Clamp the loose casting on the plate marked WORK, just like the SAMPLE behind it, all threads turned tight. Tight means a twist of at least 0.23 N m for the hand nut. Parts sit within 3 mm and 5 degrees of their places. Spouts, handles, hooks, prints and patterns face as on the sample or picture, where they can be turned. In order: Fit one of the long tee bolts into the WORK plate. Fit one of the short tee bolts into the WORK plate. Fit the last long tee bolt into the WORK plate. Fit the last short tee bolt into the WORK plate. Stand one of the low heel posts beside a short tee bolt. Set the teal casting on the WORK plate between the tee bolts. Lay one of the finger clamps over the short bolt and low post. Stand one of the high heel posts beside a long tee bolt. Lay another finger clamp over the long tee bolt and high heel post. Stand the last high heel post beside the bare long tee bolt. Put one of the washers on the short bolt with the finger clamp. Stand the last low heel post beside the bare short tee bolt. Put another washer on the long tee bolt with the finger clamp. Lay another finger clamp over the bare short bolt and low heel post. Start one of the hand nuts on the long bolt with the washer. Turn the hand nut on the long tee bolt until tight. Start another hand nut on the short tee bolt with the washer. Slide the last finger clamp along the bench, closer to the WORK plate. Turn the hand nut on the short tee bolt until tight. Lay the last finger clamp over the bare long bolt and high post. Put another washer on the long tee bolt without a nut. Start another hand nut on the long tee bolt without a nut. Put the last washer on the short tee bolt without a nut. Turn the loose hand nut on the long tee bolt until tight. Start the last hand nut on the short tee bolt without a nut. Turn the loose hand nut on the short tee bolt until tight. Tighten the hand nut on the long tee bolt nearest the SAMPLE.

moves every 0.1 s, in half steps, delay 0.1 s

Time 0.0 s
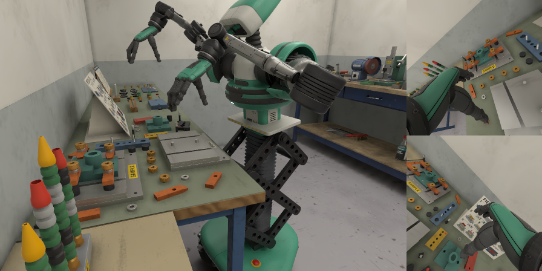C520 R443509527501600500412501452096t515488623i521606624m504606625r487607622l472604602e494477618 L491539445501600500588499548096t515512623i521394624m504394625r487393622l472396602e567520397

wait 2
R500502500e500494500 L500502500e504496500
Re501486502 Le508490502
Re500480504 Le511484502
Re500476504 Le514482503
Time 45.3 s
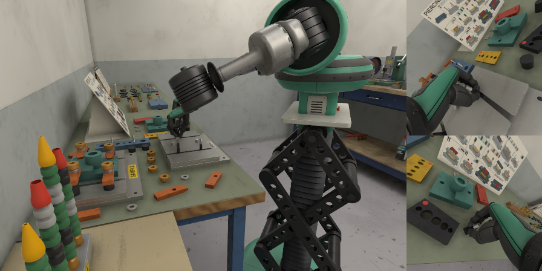C520 R473585578493600500400493503002t515537624i524553625m506555625r490541561l478540555e582517573 L477580494494600500597505475002t515460624i524443625m506443625r490459560l479460555e496520403

L476500492
L485500495
Rt500504499r500501499 L491500497
L494500499
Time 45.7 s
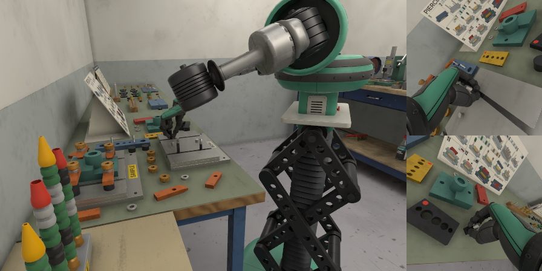C520 R473585578493600500400493503002t515537624i524553625m506555625r490541561l478540555e582517573 L471580492494600500596505474002t515460624i524443625m506443625r490459560l479460555e496519400

L497500499t500498499i500501500
L500498500t500501500i500501500m500501500
Li500499500m500499500
Lt500502500i500498500m500498500
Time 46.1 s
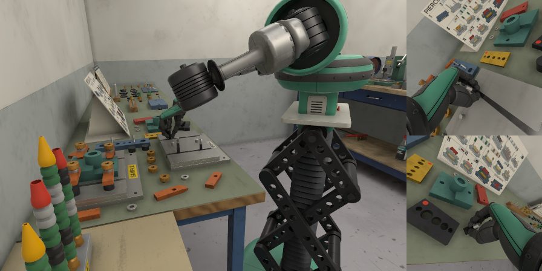C520 R473585578493600500400493503001t515538624i524553625m506555625r490542561l478540555e582517573 L470580492494600500597505474004t515461624i524442625m506443625r490459560l479460555e496519400

Lt500502500i500497500m500497500
Lt500503500i500497500m500496500
Lt500508500i500494500m500494500r500500502l500500502
Li500496500m500496500r500501503
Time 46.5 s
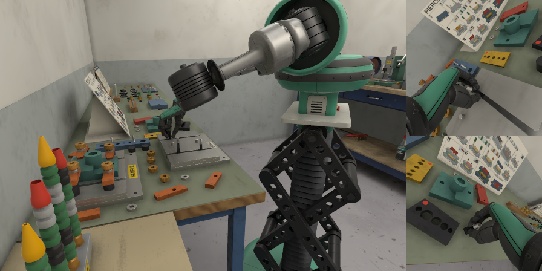C520 R473585578493600500400493503001t515538624i524553625m506555625r490542561l478540555e582517573 L470580492494600500597505474012t515465624i524438625m506438625r490459561l479460555e496519400

Li500498500r500501504
R500498500 L500498500r500500502l500500502
R500486500 L500486500r500500502
R500470500 L500470500r500500502
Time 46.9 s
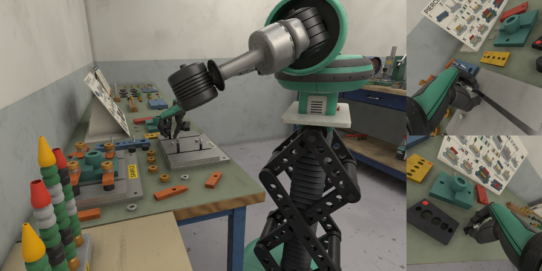C520 R473584578493600500400493503001t515538624i524553625m506555625r490542561l478540555e582517573 L470579492494600500597505474019t515470624i524436625m506436625r490460565l478460558e496518400

R502450499 L499450498e492476498
R501434497 L495436496t500503500i500498500m500497500l501501501e490470495
R503418491501506502500 L469430489500498500500t500508500i500492500m500492500e491468489
R510410479500510500500 L442434480t500509500i500491500m500491500
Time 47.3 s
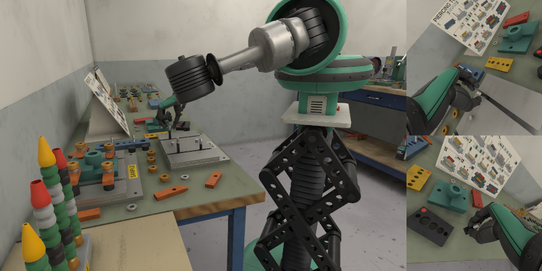C520 R473570577493600501400493504001t515538624i524553625m506555625r490542561l478540555e584512576 L467567491494600500597506475025t515473624i524433625m507433625r490460566l479461559e494513399

R518420455500514500500e519466519 L418454472499498498500
R528438432500516500500 L405478466501496497500
R536464415500516500500 L402496466502496499500
R538486408499516498500 L403510465
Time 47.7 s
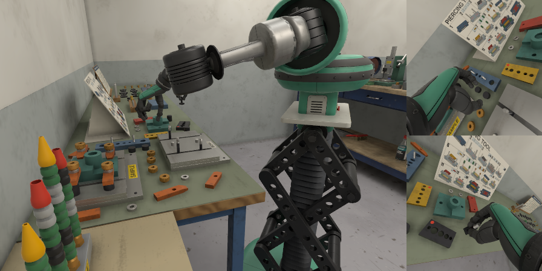C520 R479556564492600502402492516001t515538624i524553625m506555625r490542561l478540555e589507579 L448561484496600500597504477038t515480624i524427625m507427625r490460566l479461559e494508395

R539498406499516498500 L414534470501496502500
R541502405499516498500 L432558475
R541502405499516498500 L461566487500498500500
R541500405502516499500e476510489 L487558494500498500500e502514511
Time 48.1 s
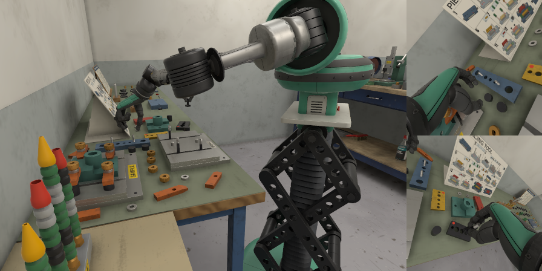C520 R488556544493600503404493528001t515538624i524553625m506555625r490542561l478540555e589510579 L433571479496600500598504479038t515480624i524427625m507426625r490460566l479461559e494511396

R540500403502516499500e468510483 L500540500501498502500
R541500405499516498500e461516477 L503522501
R541502405499516498500e455520472 L503512501
R539504406499516498500e451522465 L502508499
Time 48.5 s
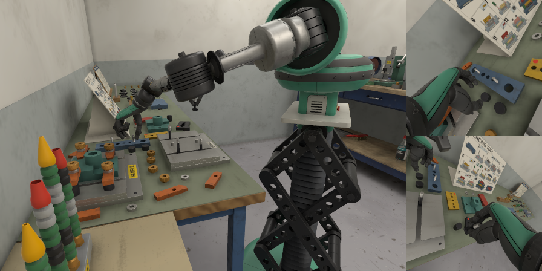C520 R497556523494600504408493539001t515538624i524553625m506555625r490542561l478540555e581513574 L433577479496600500598504480038t515480624i524427625m507426625r490460566l479461559e494513397

R537514407500516500500e448526457
R536530412500516500500
R529556434499516498500
R518576458500516500500
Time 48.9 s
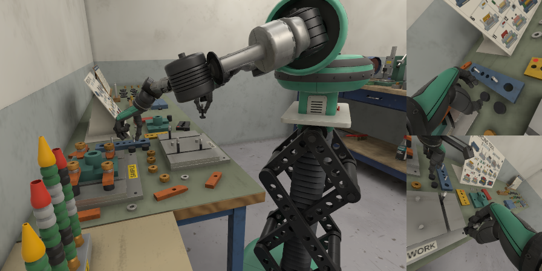C520 R504563505494600504414493550001t515538624i524553625m506555625r490542561l478540555e572521564 L433578479496600500598504480038t515480624i524427625m507426625r490460566l479461559e494513397

R509576480500512500500
R503558493500508500500e499522484
R500538500500506500500e500510493
R500522500
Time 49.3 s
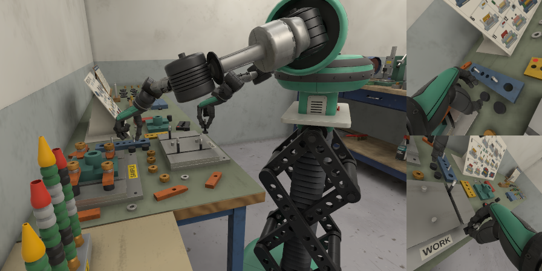C520 R505576502495600505418493557001t515538624i524553625m506555625r490542561l478540555e571527560 L433578479496600500598504480038t515480624i524427625m507426625r490460566l479461559e494513397

R500510500
R500504500
hold
hold
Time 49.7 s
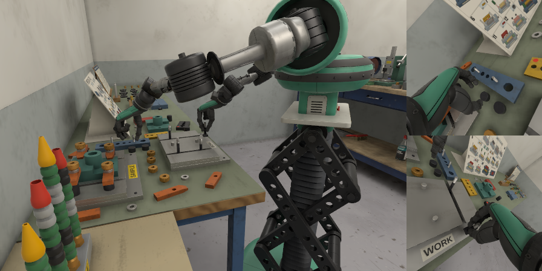C520 R505578502495600505418493557001t515538624i524553625m506555625r490542561l478540555e572527560 L433577479496600500598504480038t515480624i524427625m507426625r490460566l479461559e494513397

hold
R494504499497500499500
R487510499496500500500
R489512498
R496510498 L500502500
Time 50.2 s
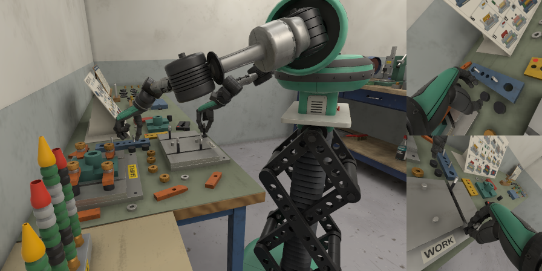C520 R504579502495600503418494557001t515538624i524553625m506555625r490542561l478540555e572528559 L433578479496600500598504480038t515480624i524427625m507426625r490460566l479461559e494513397

R500506500 L501512502
R501504502 L501522502
R498502501 L501532502
R496500498 L500536500
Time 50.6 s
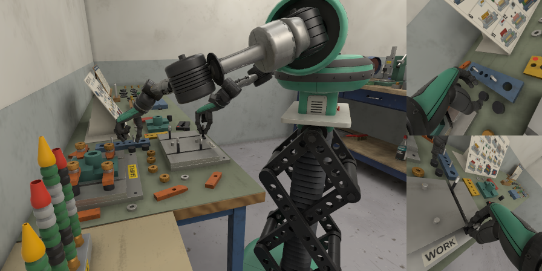C520 R503581502494600503418494557001t515538624i524553625m506555625r490542561l478540555e572528559 L433581479496600500598504480038t515480624i524427625m507426625r490460566l479461559e495515398

R493500497 L500532500
R492500498 L500526500
R492500498 L500516500
R493500497 L500510500
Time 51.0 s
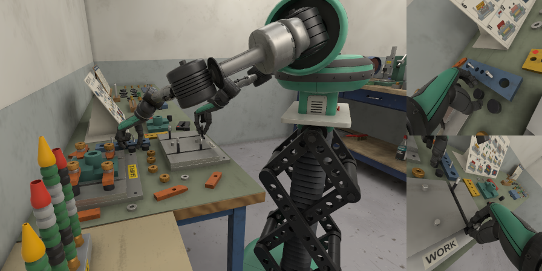C520 R502581502495600503418494557001t515538624i524553625m506555625r490542561l478540555e571528558 L433588479496600500598504480038t515480624i524427625m507426625r490460566l479461559e495517400

R496500498 L500506500
R497500499
R497500499
L500500500
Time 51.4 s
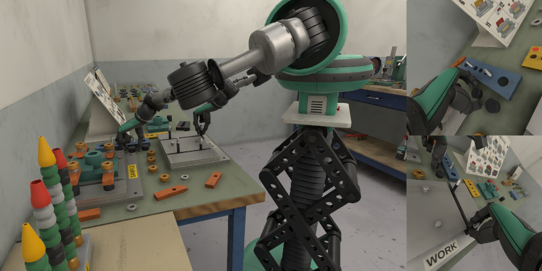C520 R501581501495600503418494557001t515538624i524553625m506555625r490542561l478540555e570528558 L433589479496600500598504480038t515480624i524427625m507426625r490460566l479461559e495518400

hold
hold
Lt500497500i500503500m500503500
L500498500502500499500t500495500i500505500m500505500
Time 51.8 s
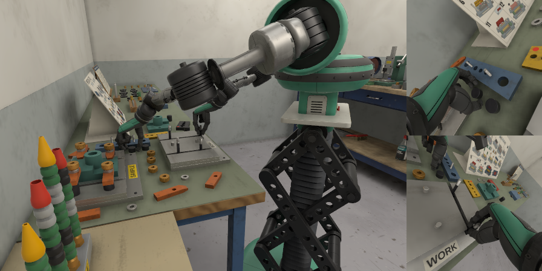C520 R501581501494600503418494557001t515538624i524553625m506555625r490542561l478540555e570528558 L433589479496600500598504480038t515480624i524427625m507427625r490460566l479461559e495518400

Lt500495500m500505500
Lt500496500i500505500m500505500
Lt500496500i500505500m500505500
Li500505500m500505500
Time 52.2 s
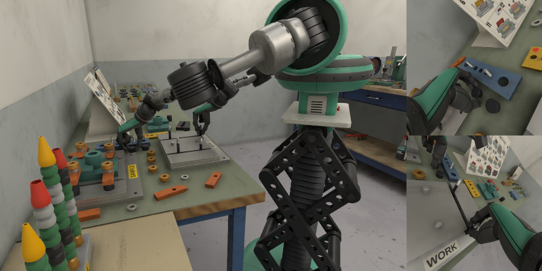C520 R501581501494600503418494557001t515538624i524553625m506555625r490542561l478540555e570528558 L433589479496600501598504480025t515474624i524434625m506434625r490460566l479461559e495518400

L500500500t500496500i500505500m500505500
Lt500499500i500501500m500501500
Lt500494498i499501499m500502498r500500499
Lt501490498i499503499m500504498r500500497l500500497
Lt501488497i499505499m499506498
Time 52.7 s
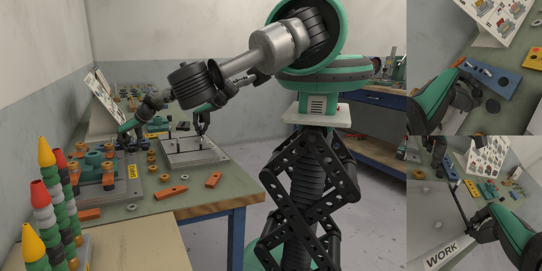C520 R501581501494600503418494557001t515538624i524553625m506555625r490542561l478540555e570528558 L433589479496600501598504480023t515473624i524436625m507435626r490460566l479461559e495518400

Lr500500497l501500497
Li499506498m500507498r500500497l501499498
R499500498 Lm500506498l501499498
R496498498 Lt500489497r500500497l500500498
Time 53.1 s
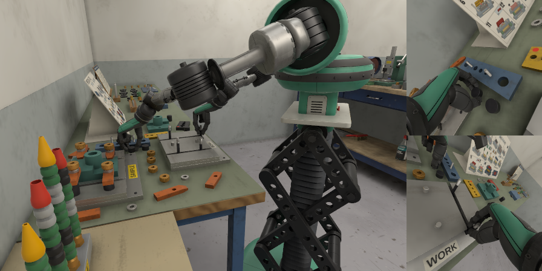C520 R501581501495600503418494557001t515538624i524553625m506555625r490542561l478540555e570528557 L433589479496600501598504480021t515472624i523436625m506436625r490460562l479460555e495518400

R493498497 Ll500500498
R491498497 Lr500499497l500500498
R485498495
R480498494 Lr500499498l500499498
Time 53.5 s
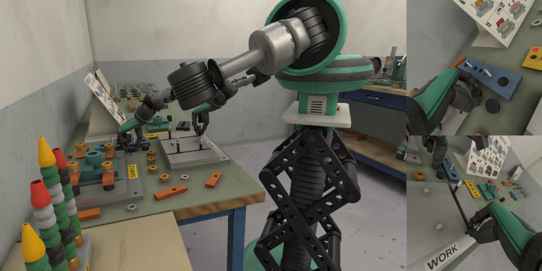C520 R499581500495600503418494557001t515538624i524553625m506555625r490542561l478540555e569528556 L433589479496600501598504480021t515472624i523436625m506436625r490460559l479460553e495518400

R472500490
R466500488
R470498491e480492484 Lr500499499l500499499
R478498495
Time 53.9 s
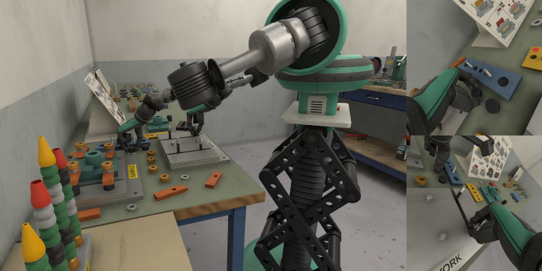C520 R493581498495600503418494557001t515538624i524553625m506555625r490542561l478540555e565528552 L433589479496600501598504480021t515472624i523436625m506436625r490459557l478459551e495518400

R486498497
R492500498 Lr499498499
R496500498
Rt500502500i499499500
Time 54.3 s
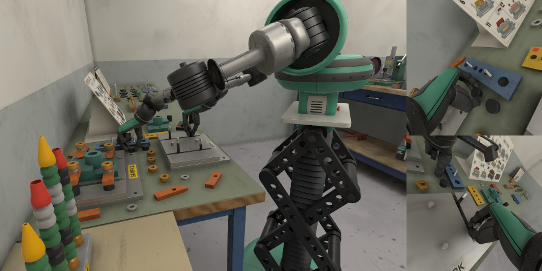C520 R490581498495600503418494557001t515538624i524553625m506555625r490542561l478540555e564527551 L433589479496600501598504480021t515472624i523436625m506436625r490458556l478458551e495518400

R499498498t500501500i500499500m500499500
Rt500499500i500501500m500501500
R500498500t500499500m500502500
Rt500498500i500502500m500502500
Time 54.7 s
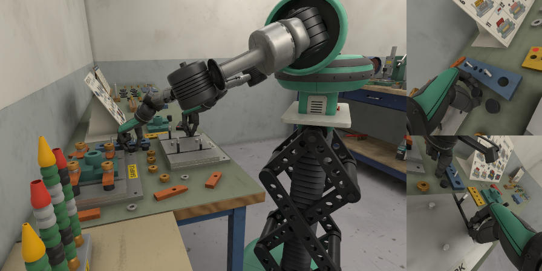C520 R489581497495600503418494557003t515537624i524554625m506556625r490542561l478540555e564527551 L433589479496600501598504480021t515472624i523436625m506436625r490457556l478458551e495518400

Rt500497500i500503500m500503500
Rt500494500i500509500m500506500r500500501l500500501
Ri500509500m500506500r500500502l500499502
Rl501499503
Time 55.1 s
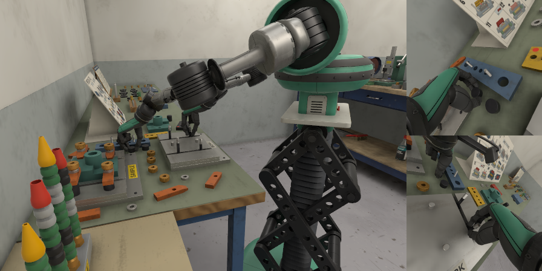C520 R489580497495600503418494557013t515532624i524560625m506561625r490542561l478540556e564527551 L433589479496600501598504480021t515472624i523436625m506436625r490457556l478458551e495518400

Rt500498500r500500502
R500492500m500501500r499500502l500500502 L500492500
R500478500 L500480500
R501458502r500499501l500500501 L500462500
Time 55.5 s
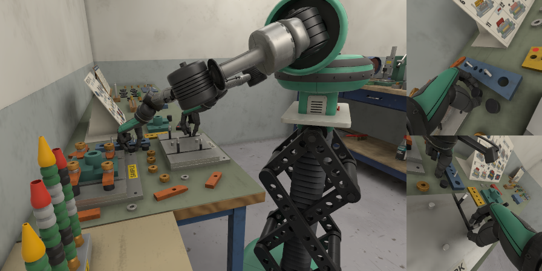C520 R489579498495600503418494557019t515530624i524564625m506564625r490542564l479539559e563527551 L433588479496600501598504480021t515472624i523436625m506436625r490457556l478458551e495517399

R502438503r500499501 L502448499
R507428522500496500500t500494500i500506500m500506500e501468528 L506430501500504500500
R513432549500488500500t500489500i500511500m500511500r500499501 L510412505500512500500e493462478
R518446579500482500500t500484500i500515500m500516500 L525412510500520500500e495460474
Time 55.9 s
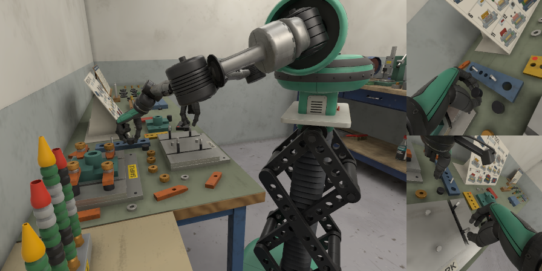C520 R490566501494600503417494555026t515526624i524567625m506567625r490541565l479539559e565521558 L434575480496600502597504478021t515472624i523436625m506436625r490457556l478458551e494511395

R523470595499478498500t500484500i500516500m500516500 L548424519500524500500
R526488602501476497500 L570444527500526500500
R525496605501478497500 L583468530500526500500
R524500604499478498500 L590486532500528500500
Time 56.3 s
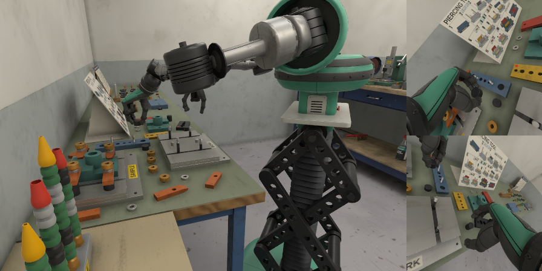C520 R495560522495600502409494541060t515509624i524585625m506585625r490540566l479539559e583515574 L445561484496600502592505460021t515472624i523436625m506436625r490457556l478458551e495507390

R524500604499478498500e594468549 L593498533499528498500
R524500604500478500500e590464540 L593500533499528498500t499489497i500505499
R524500604500478500500e583466530 L593500533500528500500
R522498593500480500500 L593500533500526500500
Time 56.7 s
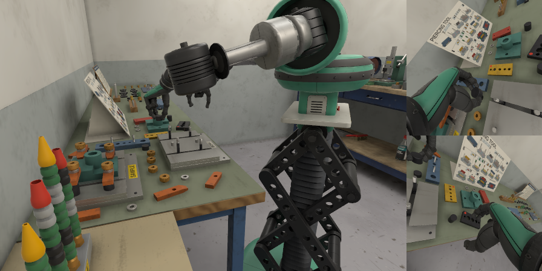C520 R500561544495600501403495525062t515508624i524585625m506585625r490540566l479539559e602508583 L465560491496600503581505442021t515472624i524436625m506436626r490457556l478458551e495508390

R518498572500484500500 L593500533500526500500e495502515
R512498547500490500500 L582498531500524500500
R506500527 L560500523500520500500
R503500515499498498500 L541500516501512497500
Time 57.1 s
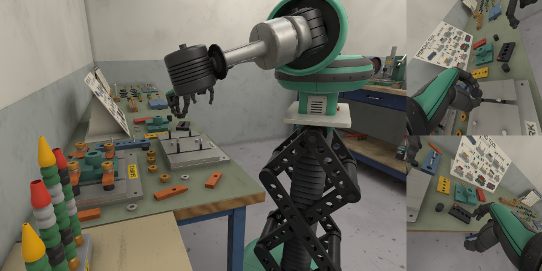C520 R503560558495600500401495515062t515508624i524585625m506585625r490540566l479539559e610505584 L484560498496600504569505428021t514472624i524436625m506436626r490457556l478458551e494509393

L524500508501506497500
R499500503 L514498503
R500500500 L508500502
hold
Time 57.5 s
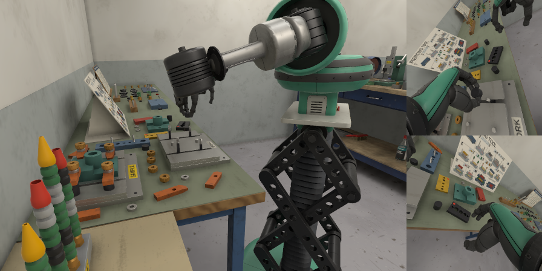C520 R503560560496600500401496514062t515508624i524585625m506585625r490540566l479539559e610505584 L489560500497600504566505425021t514472624i524436625m506436626r490457556l478458551e494510394

Lt501489498
hold
hold
L500498500
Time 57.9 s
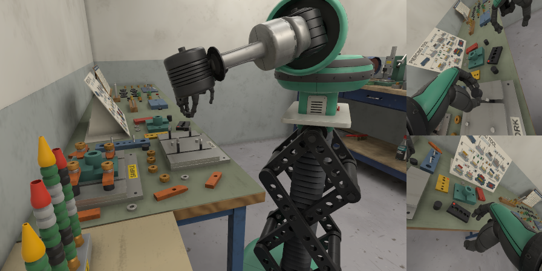C520 R504560560496600500401496514062t515508624i524585625m506585625r490540566l479539559e610505584 L489560500497600504566505425021t514472624i524437625m506436626r490457556l478458551e494510394

B501499504
B501496515
B501492532
B502489547
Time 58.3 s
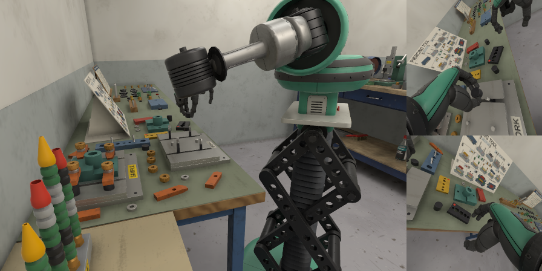C520 R501560558496600500401496511062t515508624i524585625m506585625r490540566l479539559e605505587 L488560498497600504569505427021t514472625i524437625m506436626r490457556l478458551e498510391

Lt502488497 B503487558
B503485565
B503484568
B504485566
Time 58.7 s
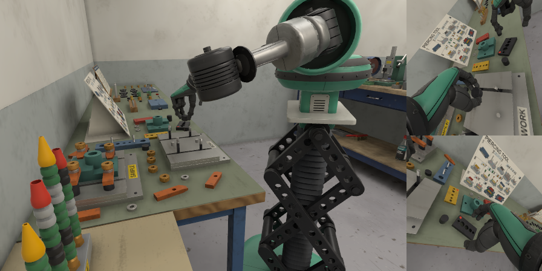C520 R487561546496600499400496493062t515508624i524585625m506585625r490540566l479539559e582505593 L485560484496600503581505441021t515472625i524436625m506436626r490457556l478458551e515510381

B503486559
B502489547
B501492533
B501496517
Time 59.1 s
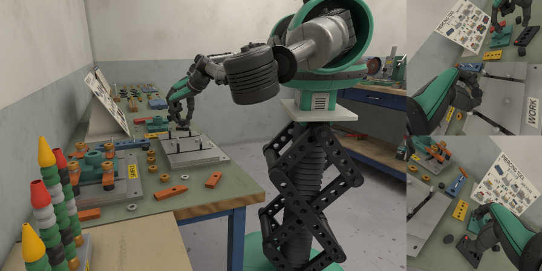C520 R476561534496600498403496478062t515508624i524585625m506585625r490540566l479539559e567505595 L484560473496600503589505454021t515472624i524436625m506436626r490457556l478458551e526510376

B500498510
B499497517
B498493534
B498489549
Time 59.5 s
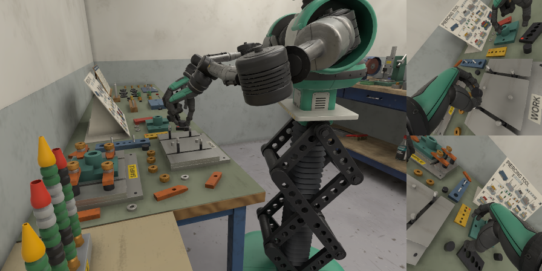C520 R473561528496600498404496472062t515508624i524585625m506585625r490540566l479539559e558505595 L484560467496600502591505460021t515472624i524436625m506436626r490457556l478458551e535510373

B498486559
B497484566
B497484568
B497485566
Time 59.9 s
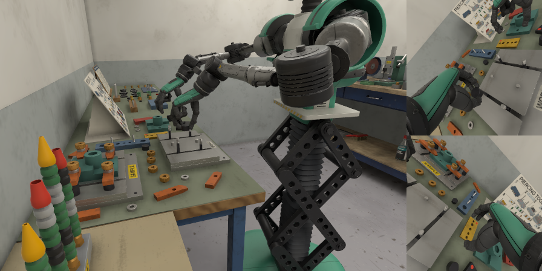C520 R466561511497600497411496454062t515508624i524585625m506585625r490540566l479539559e537505592 L489560454495600501597505477021t515472624i524436625m506436626r490457556l478458551e557510370

B498487559
B498489548
B498492534
B499496518
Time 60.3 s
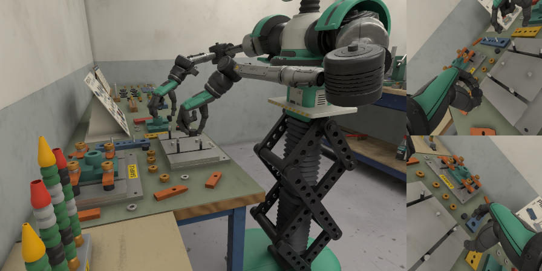C520 R464561495497600497420496440062t515508624i524585625m506585625r490540566l479539559e521505587 L495560442495600501600505493021t515472624i524436625m506436626r490457556l478458551e574510371

hold
hold
hold
hold
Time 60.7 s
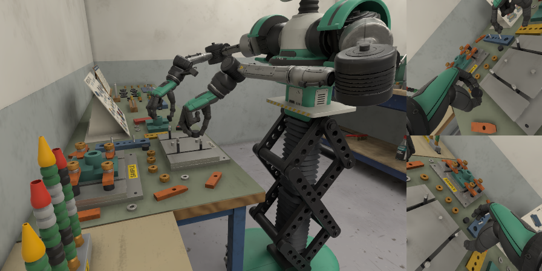C520 R463560493497600497421496439062t515508624i524585625m506585625r490540566l479539559e520505586 L496560441495600501600505495021t515472624i524436625m506436626r490457556l478458551e575510371

hold
R495500525500506500500 L512496523500494500500
R487500549500512500500 L525500543500488500500
R480498572500516500500 L534520559500482500500
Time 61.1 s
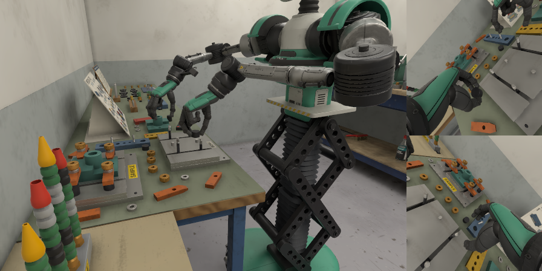C520 R463561495497600497420496440062t515508624i524585625m506585625r490540566l479539559e521505587 L497560442495600501600505497021t515472624i524436625m506436626r490457556l478458551e574511371

R475498590500520500500 L536542563500478500500
R473500598500522500500 L523552542500482500500
R474500600500524500500 L508550516497488499500
R475500597500524500500 L503536501499492498500
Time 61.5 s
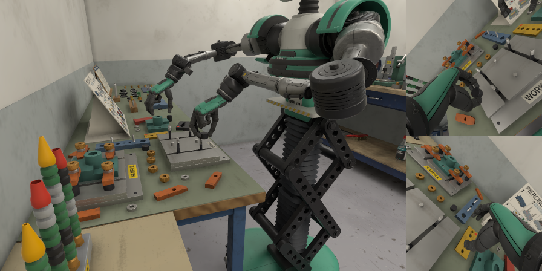C520 R457561516497600497411496454062t515508624i524585625m506585625r490540566l479539559e531500597 L503569454495600500599505512021t515472625i524436625m506436626r490457556l478458551e568520380

R474498596501524502500 L501522497500496500500
R474500596501522502500 L500510500e498498501
R473502598500522500500 L500504500
R472510597500522500500 L500500500
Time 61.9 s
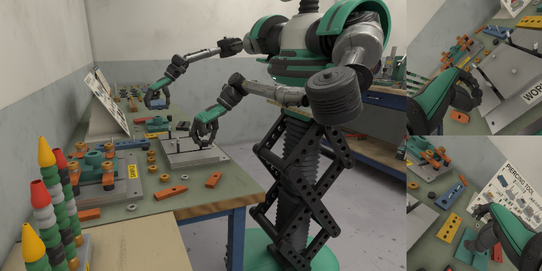C520 R451561537495600498405495470062t515508624i524585625m506585625r490540566l479539559e539496603 L504573454495600499599505514021t515472625i524436625m506436626r490457556l478458551e568521380

R475520590500522500500
R484532560500518500500
R492538529503514501500
R497532509503508501500
